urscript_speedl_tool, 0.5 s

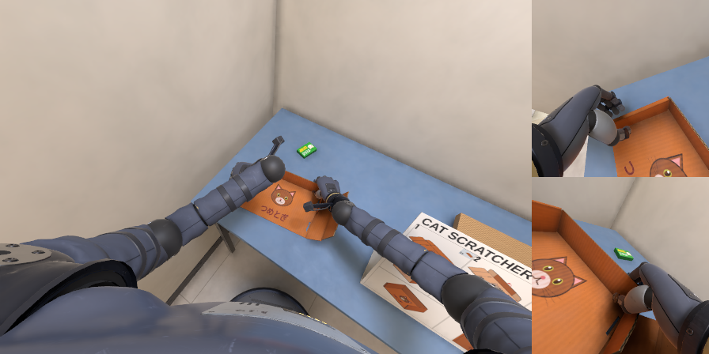R 188 753 418, -14 95 29, 1 -29 96, 0, tips 18 44 123, 18 57 124, 7 50 125, -11 45 117, -28 53 110. L -60 672 423, 8 98 18, 92 -1 -38, 33, tips 15 -23 124, 21 -71 125, 4 -71 125, -12 -72 121, -27 -74 110. Base. Head 12 57. Camera 770, 0 84 54, 100 0 0

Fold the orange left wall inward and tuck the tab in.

speedl(in_tool([0.007, 0.014, -0.044, 0.08, -0.02, 0.06]), a=5) # right
rq_move(233) # right
set_thumb([0.005, -0.062, 0.023]) # right
set_index([-0.006, 0.046, 0.014]) # right
set_middle([0.000, 0.036, 0.010]) # right
set_ring([0.000, 0.017, 0.005]) # right
set_little([0.000, 0.020, 0.000]) # right
speedl(in_tool([0.001, 0.018, -0.001, -0.19, -0.07, 0.61]), a=5) # left
rq_move(158) # left
set_thumb([0.000, 0.000, 0.000]) # left
set_index([0.000, 0.000, 0.000]) # left
set_middle([0.000, 0.000, 0.000]) # left
set_ring([0.000, 0.000, 0.000]) # left
set_little([0.000, 0.000, 0.000]) # left
set_base([0.000, 0.000, 0.000])
set_head([0.00, 0.00])
